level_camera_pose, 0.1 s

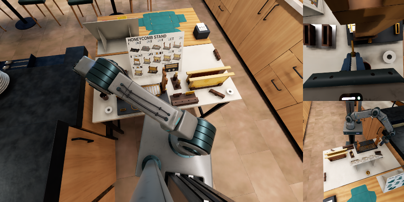R -311 701 426, 31 95 5, 15 0 -99, 13. Base. Head 8 66. Camera 1599, 0 91 41, 100 0 0
R422675357531595505515500401013 B500500500 E500500

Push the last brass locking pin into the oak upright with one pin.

R422683351531595505516500401008 E499499
